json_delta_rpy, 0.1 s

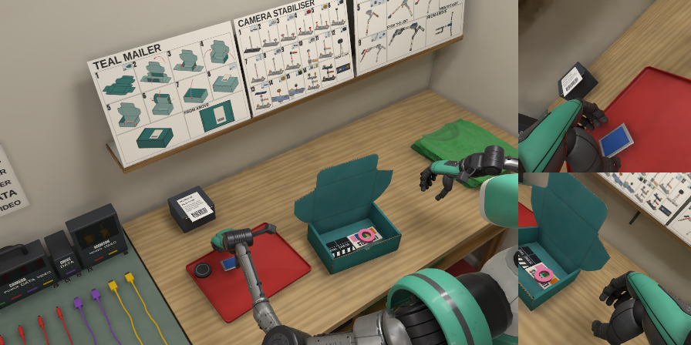R 476 -214 1017, 6 11 -99, 96 27 9, 33, tips 15 23 125, 21 71 126, 4 71 125, -13 72 122, -27 74 109. L 598 392 885, 0 0 -100, -100 0 0, 57, tips 15 -11 124, 21 -84 126, 4 -84 125, -12 -84 122, -27 -86 109. Base. Camera -273 661 2019, 69 -29 -66, -40 -92 -2

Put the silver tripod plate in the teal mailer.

{"right": {"grip": 0.35}, "left": {"position": {"x": 0.1, "y": 0.1, "z": -5.2}, "grip": 0.59, "thumb": {"thumb_x": 0.1, "thumb_y": 1.5, "thumb_z": 0.0}}}
